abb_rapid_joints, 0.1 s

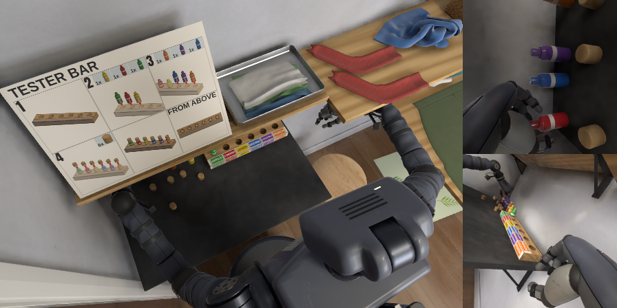R joints 1 52 6 81 118 -74 -73, 470 -386 72, 16 50 -85, 52 69 50, 10, tips 15 29 124, 15 65 125, 6 43 74, -10 40 66, -21 39 60. L joints 19 17 12 92 21 -63 -64, 626 417 51, 39 51 -77, -79 61 1, 22, tips 15 -21 124, 15 -73 125, 6 -44 74, -10 -40 66, -21 -39 60. Torso joints 672. Base. Camera 98 219 1085, 38 -20 -90, -47 -88 0
T_ROB_R: MoveAbsJ [1.5,52.3,6.3,80.8,118.1,-74.3,-73.2], vmax, fine, tool0;
T_ROB_R: g_MoveTo 10.1;
T_ROB_R: Set_thumb [15.4,28.9,124.2];
T_ROB_R: Set_index [15.5,64.8,125.2];
T_ROB_R: Set_middle [6.2,43.2,74.3];
T_ROB_R: Set_ring [-9.6,39.9,65.6];
T_ROB_R: Set_little [-21.1,39.3,59.9];
T_ROB_L: MoveAbsJ [19.2,17.1,12.2,92.0,21.3,-63.2,-64.0], vmax, fine, tool0;
T_ROB_L: g_MoveTo 21.9;
T_ROB_L: Set_thumb [14.6,-21.4,124.3];
T_ROB_L: Set_index [15.3,-73.0,125.4];
T_ROB_L: Set_middle [6.5,-43.5,74.0];
T_ROB_L: Set_ring [-9.8,-40.4,65.7];
T_ROB_L: Set_little [-21.3,-38.8,59.6];
Set_torso [672.0];
Set_base [0.0,0.0,0.0];

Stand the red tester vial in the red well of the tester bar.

T_ROB_R: Set_thumb [15.3,29.4,124.2];
T_ROB_R: Set_index [15.4,64.0,125.1];
T_ROB_R: Set_middle [6.0,43.6,73.7];
T_ROB_R: Set_little [-20.9,39.3,60.0];
T_ROB_L: MoveAbsJ [19.2,17.2,12.2,91.5,21.4,-62.6,-64.2], vmax, fine, tool0;
T_ROB_L: g_MoveTo 22.0;
T_ROB_L: Set_thumb [14.8,-21.4,124.4];
T_ROB_L: Set_index [15.2,-72.8,125.3];
T_ROB_L: Set_middle [6.5,-43.6,74.2];
T_ROB_L: Set_ring [-9.9,-40.6,65.7];
T_ROB_L: Set_little [-21.0,-38.7,59.6];
Set_base [0.2,0.0,0.0];
